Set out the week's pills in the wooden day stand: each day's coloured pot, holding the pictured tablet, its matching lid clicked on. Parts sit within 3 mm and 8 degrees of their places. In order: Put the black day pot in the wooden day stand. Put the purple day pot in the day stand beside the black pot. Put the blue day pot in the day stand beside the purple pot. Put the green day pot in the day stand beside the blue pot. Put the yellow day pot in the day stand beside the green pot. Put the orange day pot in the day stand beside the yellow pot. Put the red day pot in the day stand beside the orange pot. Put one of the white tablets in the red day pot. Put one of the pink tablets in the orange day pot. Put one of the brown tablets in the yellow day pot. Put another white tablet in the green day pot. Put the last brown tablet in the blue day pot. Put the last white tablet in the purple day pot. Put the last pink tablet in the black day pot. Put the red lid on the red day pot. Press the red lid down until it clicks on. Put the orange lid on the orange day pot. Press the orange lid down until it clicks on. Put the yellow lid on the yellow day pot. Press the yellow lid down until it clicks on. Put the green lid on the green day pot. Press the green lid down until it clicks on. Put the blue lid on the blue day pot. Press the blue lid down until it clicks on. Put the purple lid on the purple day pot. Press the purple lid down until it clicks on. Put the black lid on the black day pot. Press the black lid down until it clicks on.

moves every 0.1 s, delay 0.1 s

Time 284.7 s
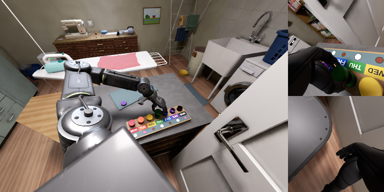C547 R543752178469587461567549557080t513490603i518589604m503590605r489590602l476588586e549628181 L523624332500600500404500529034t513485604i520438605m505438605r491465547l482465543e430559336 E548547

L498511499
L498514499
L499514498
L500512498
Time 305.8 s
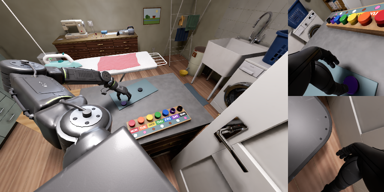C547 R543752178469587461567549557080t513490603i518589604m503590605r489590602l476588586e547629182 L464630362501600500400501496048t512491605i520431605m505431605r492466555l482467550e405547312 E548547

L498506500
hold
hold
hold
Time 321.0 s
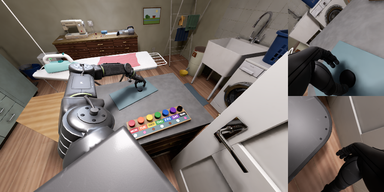C547 R543752178469587461567549557080t513490603i518589604m503590605r489590602l476588586e547629182 L493633400500600500405500469048t513491604i520431605m506430605r492466555l482468550e432563337 E548547

L498510498
L499514498
L499516498
L500514499
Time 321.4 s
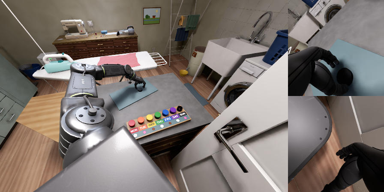C547 R543752178469587461567549557080t513490603i518589604m503590605r489590602l476588586e547629182 L492638400500600500405501469048t513491604i520431605m506430605r492466555l482468550e434563338 E548547

L500510499
L500505499
L500502499t500496500i500503500m500503500
L500501499t500494500i500505500m500508500
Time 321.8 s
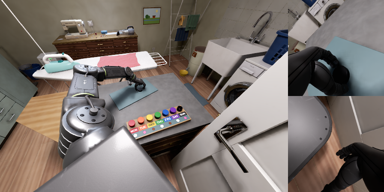C547 R543752178469587461567549557080t513490603i518589604m503590605r489590602l476588586e547629182 L492640400500600500405501469047t513491604i520431605m506431605r492466555l482468550e435565338 E548547

L500501499i500505500m500505500
Lt500496500i500505500m500505500
Lt500501500i500505500m500501500
Lt500501500i500502500
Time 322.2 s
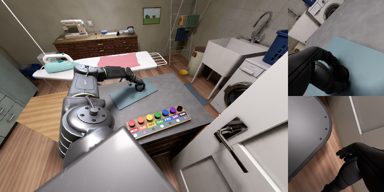C547 R543752178469587461567549557080t513490603i518589604m503590605r489590602l476588586e547629182 L492641400500600500405501469038t513487604i520437605m505437605r492466555l482468550e435565338 E548547

Lt500493499m500503499
Lt501484498i499504499m500506498r500500497l500500498
Lt501480497i499507499m500508498l501500498
L500497498t501483497m499509498
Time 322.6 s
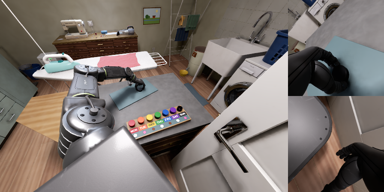C547 R543752178469587461567549557080t513490603i518589604m503590605r489590602l476588586e547629182 L492641400500600500405500469035t513484604i520437605m506437605r492466553l482468549e435565338 E548547

L500493498t501482496i499509498m499511497r500500498l501500498
L502484497500502500500t501483496i499510498r500500498
L506474494500503500500r500500498l500500498
L514467488500505500500r500500498l500500498
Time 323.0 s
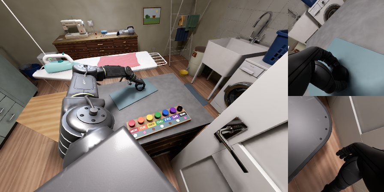C547 R543752178469587461567549557080t513490603i518589604m503590605r489590602l476588586e547629182 L493636399500600500404500470034t513484604i520438605m505437605r492466551l483468546e434563337 E548547

L525463480500507500500
L535467472500510500500i499508498r500500498l500499498
L544476465499511500500
L549486461499512500500
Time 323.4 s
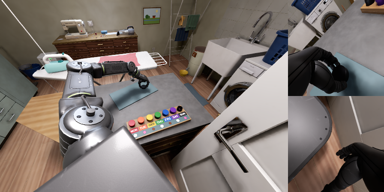C547 R543752178469587461567549557080t513490603i518589604m503590605r489590602l476588586e547629182 L506625390500600500402500482034t513484604i520438605m505438605r492466549l482467544e432560337 E548547

L552493459500513500500t500482496i499508499r500499499l500499499
L552497458500514500500e520503509
Re501500499 L552498458500514499500
L552499458500514499500
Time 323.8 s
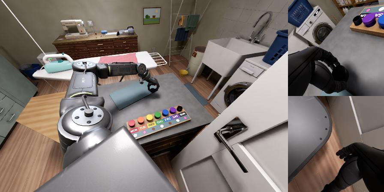C547 R543752178469587461566549557080t513490603i518589604m503590605r489590602l476588586e547629182 L522624377500600500400500496034t513484604i520438605m505438605r492465548l482466543e438562340 E548547

L552499458500514500500r499499499l500499499
L552499458500514500500
L552499458500514500500
L551499458500513499500e539506508
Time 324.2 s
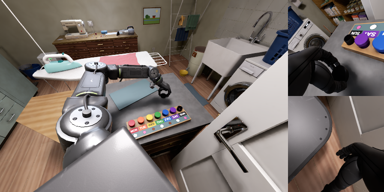C547 R543752178469587461566549557080t513490603i518589604m503590605r489590602l476588586e547629181 L540624363500600500401500513034t513484604i520438605m505438605r491464547l482465543e450565344 E548547

Re500500500 L550499459500512499500
L546498462500510500500
L539499468500507500500
L530499475500505500500
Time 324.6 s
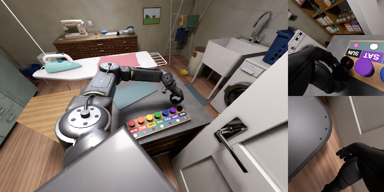C547 R542752178469587461566549557080t513490603i518589604m503590605r489590602l476588586e547629182 L556624350499600500403499526034t513484604i520438605m505438605r491464547l482465543e463567346 E548547

L521499482500503499500
L512499489500502499500
hold
L501499498
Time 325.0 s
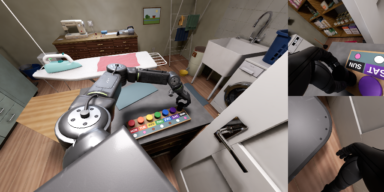C547 R542752178469587461566549557080t513490603i518589604m503590605r489590602l476588586e547629182 L562624346500600500404500529034t513484604i520438605m505438605r491464547l482465542e468568346 E548547

L500499499
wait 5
L499500500
hold
hold
hold
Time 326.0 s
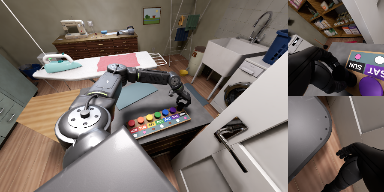C547 R542752178469587461567549557080t513490603i518589604m503590605r489590602l476588586e547629181 L562624346500600500404500529034t513484604i520438605m505438605r491464547l482465542e468568346 E548547

L500504498
L500510498
L500514498
L500514499
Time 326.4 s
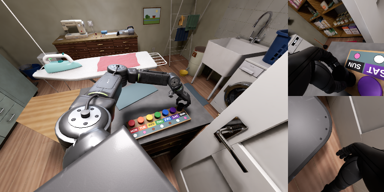C547 R542752178469587461566549557080t513490603i518589604m503590605r489590602l476588586e547629182 L562627346500600500404500529034t513484604i520438605m505438605r491464547l482465542e468569345 E548547

L500512499
L499510499
L499508499t499482496m501510497
L499506499
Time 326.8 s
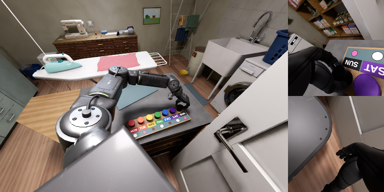C547 R543752178469587461567549557080t513490603i518589604m503590605r489590602l476588586e547629182 L562630346500600500404500529034t512484604i520438605m505437605r491464547l482465542e469571345 E548547

hold
hold
hold
hold
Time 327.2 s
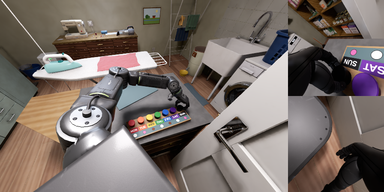C547 R543752178469587461566549557080t513490603i518589604m503590605r489590602l476588586e547629182 L562632346500600500404500529034t511484604i520438605m506437605r491464547l482465542e469571345 E548547

Lt501491498i499504499m500505499
Lt501500500i500501500m500501500
Lt500501500i500499500m500499500
Lt500501500i500498500m500498500
Lt500501500i500497500m500498500
Lt500502500i500497500m500497500
L500499499t500503500i500497500m500497500
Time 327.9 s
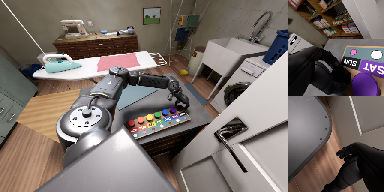C547 R542752178469587461566549557080t513490603i518589604m503590605r489590602l476588586e547629181 L562632346500600500404500529040t511487604i520435605m506434605r491464547l482465542e469571345 E548547

Lt500502500i500497500r500500501l500501502
Lt501501500r500501503
Lr500503504l501502505
Lm499500500r500501505l500500503
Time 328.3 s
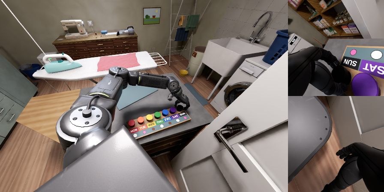C547 R542752178469587461567549557080t513490603i518589604m503590605r489590602l476588586e547629181 L562632346500600500404500529044t512489604i520433605m506432605r491466550l482466545e469571345 E548547

L500498499t501500500l500500502
L500495499r500499503l500500501
L499491499r500500502l500500501
L499489499r500500502l500500501e500492502
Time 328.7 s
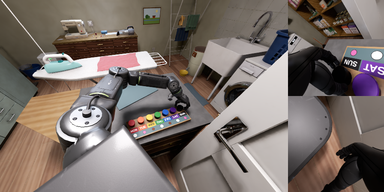C547 R542752178469587461566549557080t513490603i518589604m503590605r489590602l476588586e547629181 L562631345500600500404500529044t512489604i520432605m505432605r491466554l482466548e469571345 E548547

L499488499l500500501
L500489500t500495500i500505500m500505500l501501502
L499491500
L499493500t500495500i500505500m500505500
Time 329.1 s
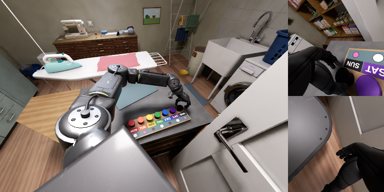C547 R542752178469587461566549557080t513490603i518589604m503590605r489590602l476588586e547629181 L562627346500600500404500529036t513485604i520437605m505437605r491466555l482467550e468568346 E548547

Lt500496500i500505500m500505500
Lt500496500i500505500m500505500
L500500499t500496500i500505500m500505500
L500502499t500496500i500505500m500505500
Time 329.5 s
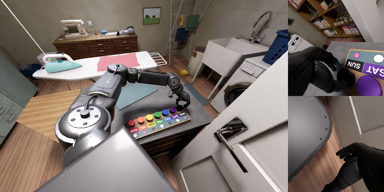C547 R542752178469587461567549557080t513490603i518589604m503590605r489590602l476588586e547629181 L562626346500600500404500529027t513482604i520442605m505442605r491466555l482467550e468568346 E548547

L500503499t500496500i500505500m500505500
L499504499t500496500i500505500m500505500
L499504499t500496500i500505500m500505500
L499505499t500496500i500505500m500505500
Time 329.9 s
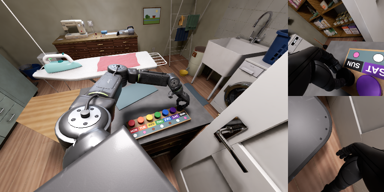C547 R542752178469587461567549557080t513490603i518589604m503590605r489590602l476588586e547629181 L562628346500600500404500529015t513477604i520449605m505449605r491466555l482467550e468569346 E548547

L500506499t500496500i500505500m500505500
L500506499t500496500i500505500m500505500
L500506499t500495500i500506500m500505500
L499507499t500495500i500506500m500505500
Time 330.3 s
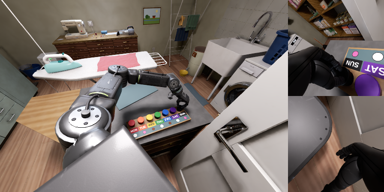C547 R543752178469587461567549557080t513490603i518589604m503590605r489590602l476588586e547629182 L563629346501600500404501529008t513474605i520453606m505454606r491466555l482467550e469569346 E548547

L498508500t500494500m500504500
L498509500t500494500
L498510500t500494500
L499511499t499494500
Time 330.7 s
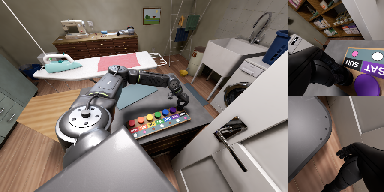C547 R543752178469587461567549557080t513490603i518589604m503590605r489590602l476588586e548629182 L563629346501600501404500529000t513468605i520458606m505458605r491466555l482467550e470570346 E548547

L500512499t500493498i499504499m500503499
L500513500t501490496i498505498m500505497r500500498l500500498
L501514500t501490496
L501514500t501484493i498506497m499506496r500500498
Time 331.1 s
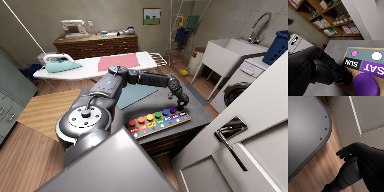C547 R543752179469587462567548557080t513490603i518589604m503590605r489590602l476588586e548629183 L563629347500600501404500529000t513466604i519459605m505460604r491466554l482467548e470570346 E548547

Lt502481492i498508496m499507496r500500498l501499498
Lr500500498
Li498507497r500500498l501499498
Lr500500498l500500498
Lr500500498l500500498
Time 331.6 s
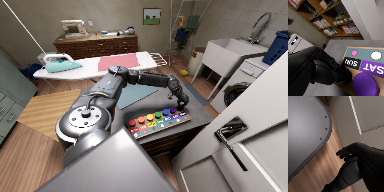C547 R543752179469587462567548557080t513490603i518589604m503590605r489590602l476588586e548629183 L563629347500600501404500529000t513465604i520460605m505462603r492466550l482466545e470570346 E548547

Lr500500498l500500498
L502514499r500499498
L502515499r500499498l500499499
hold
L502514499r500499499l500499499
L500509500r500499499
L498504501
L495502502
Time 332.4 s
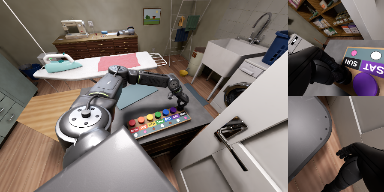C547 R543752179469587462567548557080t513490603i518589604m503590605r489590602l476588586e548629182 L562629347500600501404500529000t513464604i520460605m505462603r492464548l482465543e469570346 E548547

L493500502
L493496502
L494491501
L497487500
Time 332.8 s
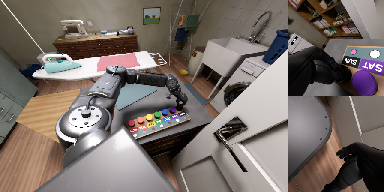C547 R543752178469587461566549557080t513490603i518589604m503590605r489590602l476588586e547629181 L559628347500600500404500529000t513463604i520459605m505462603r492464547l482465543e466569345 E548547

L499485499t501485494m499504498
L500487499t500497498i500497500m500494501r500500501l500500501
L500487499t499521503i501478503m501473504r500503503l501502505
L499482498t500534502i501464501m501464502r500501504l500502504
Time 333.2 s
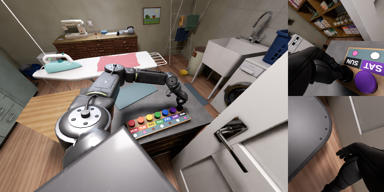C547 R543752178469587461567549557080t513490603i518589604m503590605r489590602l476588586e547629181 L559624347500600500404500529000t513463603i520456606m505458604r492464548l482465543e465567346 E548547

L497475495t500537501i501468500r500501504l500501505
L494469490t500523498i499480497m500481498
L492466484r500500502l500500503e491483502
L489472479r500500502
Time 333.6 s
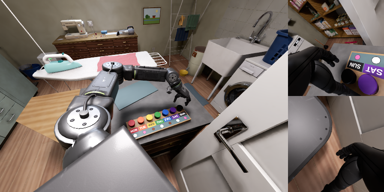C547 R542752178469587461566549557080t513490603i518589604m503590605r489590602l476588586e547629181 L558616345500600500404500529065t513500605i521421606m505422606r492466552l482467549e462563346 E548547

L487481474
L485491472t500501500r500500502
L485495473
L488498478
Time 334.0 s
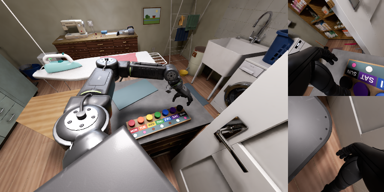C547 R542752178469587461567549557080t513490603i518589604m503590605r489590602l476588586e548629181 L554609337500600501404500528070t513502604i520419605m506420605r492466555l482467550e457560346 E548547

L492499484
L496500491
hold
hold
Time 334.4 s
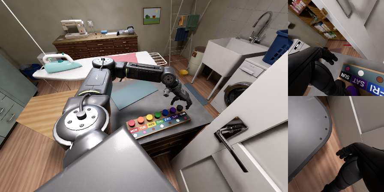C547 R543752178469587461567549557080t513490603i518589604m503590605r489590602l476588586e548629181 L551609332500600501404500529070t513502604i520419605m506420605r492466555l482467550e455560346 E548547

hold
hold
hold
hold
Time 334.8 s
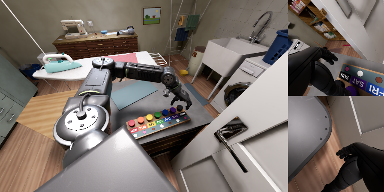C547 R543752178469587461567549557080t513490603i518589604m503590605r489590602l476588586e548629181 L551609332500600500404500529070t513502604i520419605m506420605r492466555l482467550e455560346 E548547

hold
hold
hold
hold
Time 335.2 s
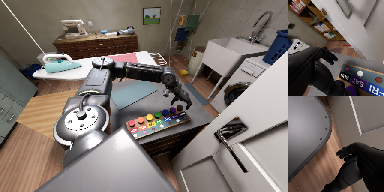C547 R543752178469587461566549557080t513490603i518589604m503590605r489590602l476588586e548629181 L551609332500600500404500529070t513502604i520419605m506420605r492466555l482467550e455560346 E548547

done
